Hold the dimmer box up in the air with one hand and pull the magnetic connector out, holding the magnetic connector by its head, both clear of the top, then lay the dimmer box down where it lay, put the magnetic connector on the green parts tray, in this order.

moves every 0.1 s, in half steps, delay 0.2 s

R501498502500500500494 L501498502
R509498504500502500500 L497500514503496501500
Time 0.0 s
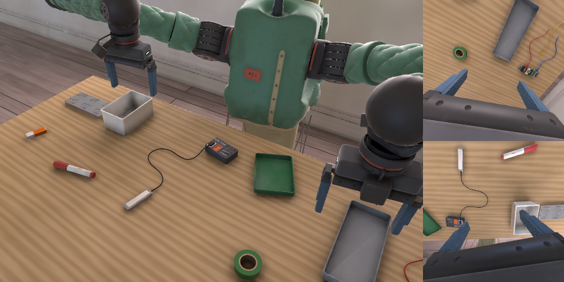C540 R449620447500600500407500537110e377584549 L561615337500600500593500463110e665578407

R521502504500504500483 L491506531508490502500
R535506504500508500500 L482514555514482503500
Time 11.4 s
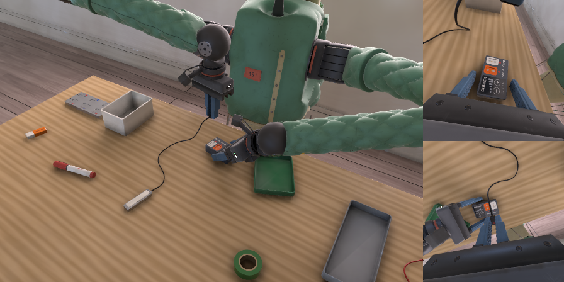C540 R502640447500600500427500569011e397566513 L511670442444564553569500572078e661598397

L511482491
R504496502 L526464477498500501505
R514498496498506501500 L547450458e559506525
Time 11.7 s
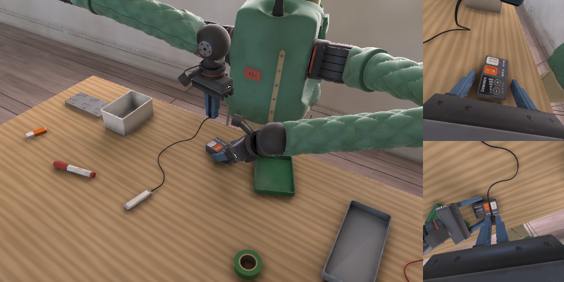C540 R502640447500600501428500569011e397566513 L511670442444564553569500572078e661598397

R526500489498512501500 L564446443500500500508e571510532
R545502477500522500500e539480453 L573448432
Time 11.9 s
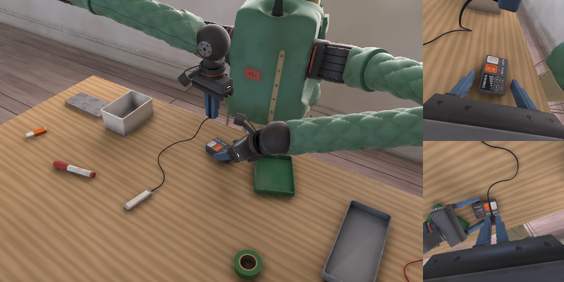C540 R502640447500600500428500569011e398565512 L514665439444564553569500573079e669598401

R562504467500530500500e555472436 L576454428
R573508463500534500500e564474428 L576460428
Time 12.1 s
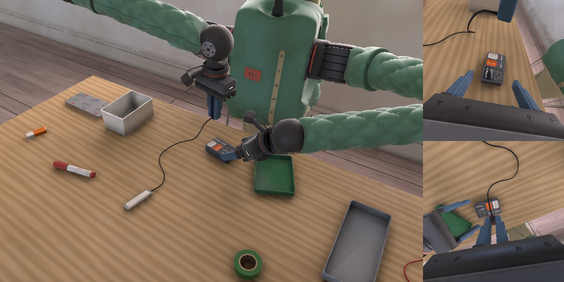C540 R505641445500600500430500572011e399565510 L520661434444564553569500573086e673598403

R575512462499534498500e570478427 L577462427499500498504
R575514462499534498500e571480431 L575466431
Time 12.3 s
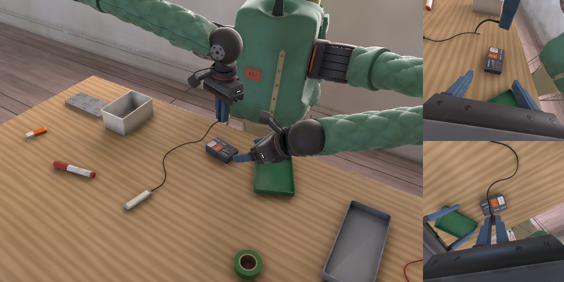C540 R511641442500600500439500579011e405561505 L528656426444564553569500573086e682600407

R573516463499532498500e574484429 L573466432
R577524461499532498500e579490426 L576466426500502500500
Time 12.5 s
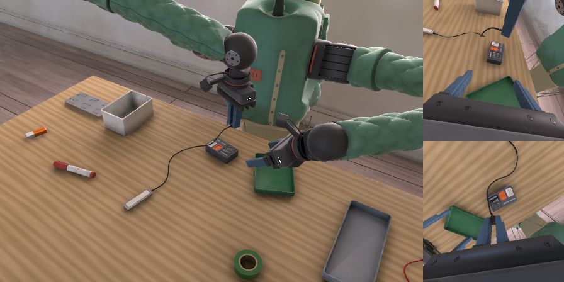C540 R519643437500600500449500586011e412557497 L536653418444564553569500573090e690602411

R577528461497530499500e580494428 L578468424500502500503
R570534462497524499500e578502432 L577472427
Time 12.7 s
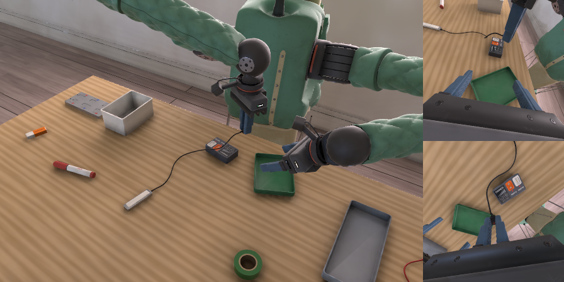C540 R529645432500600501463500593011e425554487 L546648408444564553569500573090e699605417

R565540465499520498500e573510432 L574472429
R557542470499514498500 L570474434
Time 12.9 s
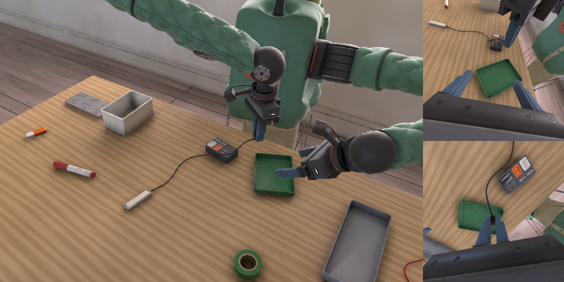C540 R538649427500600500473500596011e433553481 L555645400444564553569500572093e703607420

R547540476500510500500 L562476441
R531530486 L547482458
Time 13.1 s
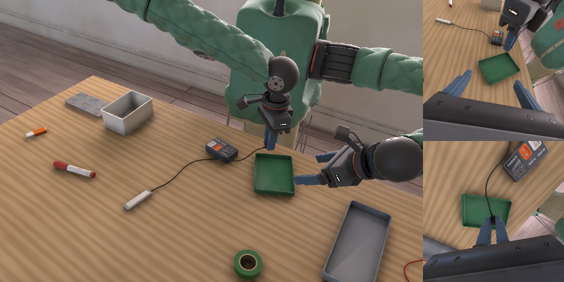C540 R545654424500600500479500598011e440554475 L563643392444564553569500572093e706608423

R519520493 L527488474499500498503
R506506499497500499500 L509494492
